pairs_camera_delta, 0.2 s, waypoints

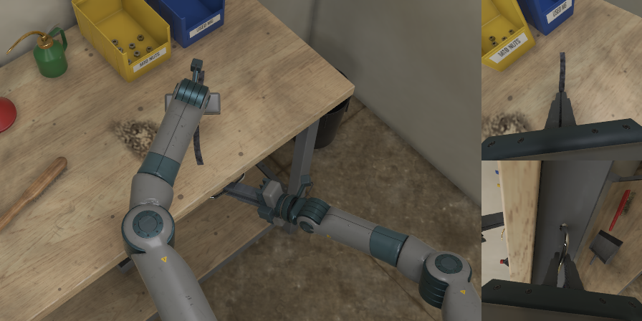R -35 71 1863, -82 -24 52, 26 65 72, 13. L -118 -127 1840, -3 4 100, 100 -2 4, 2. Camera 2427, 2 -52 -86

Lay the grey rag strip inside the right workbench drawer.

R: position x=+7 y=+11 z=-3 rotation rx=+0.5 ry=+0.5 rz=-0.8 grip=-13 | L: position x=+4 y=+1 z=-8 rotation rx=-1.1 ry=+0.0 rz=+0.0 grip=-2
